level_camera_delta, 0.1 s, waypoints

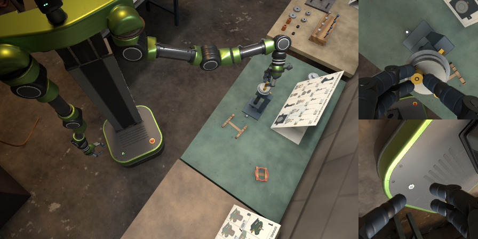R -644 1638 464, 47 84 26, 22 -40 89, 29, tips 0 -24 145, 12 23 147, -12 23 146. L 474 1018 667, 0 100 -1, 7 -1 -100, 9, tips 0 14 145, 12 -13 147, -12 -12 146. Base. Camera 2042, -2 92 40, 100 2 0

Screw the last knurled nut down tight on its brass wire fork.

R500500500500500500499i500500500m500500500 L501499498498449500505t500501500i500497500m500497500 B500500500
